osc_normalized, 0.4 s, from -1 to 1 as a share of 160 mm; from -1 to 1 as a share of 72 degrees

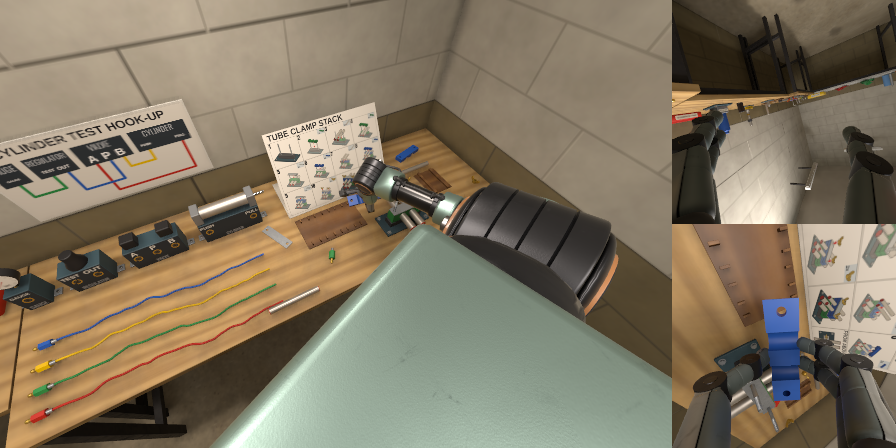R 442 -565 136, 29 -40 -87, 76 -46 46, 26, tips 0 -22 145, 12 22 147, -12 22 147. L 303 503 133, 63 72 -29, -65 70 30, 126, tips 0 75 145, 12 -74 147, -12 -74 147. Base. Head -47 54. Camera 101 -52 824, 40 -43 -81, -73 -68 0

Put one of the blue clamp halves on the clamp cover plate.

[-0.260, -0.493, 0.070, 0.179, 0.183, 0.113, 0.82, 0.000, 0.000, 0.000, 0.000, 0.000, 0.000, 0.000, 0.000, 0.000, -0.001, -0.007, 0.004, 0.000, 0.000, 0.000, -1.00, 0.000, 0.000, 0.000, 0.000, 0.000, 0.000, 0.000, 0.000, 0.000, 0.000, 0.000, 0.000, 0.000, 0.000]
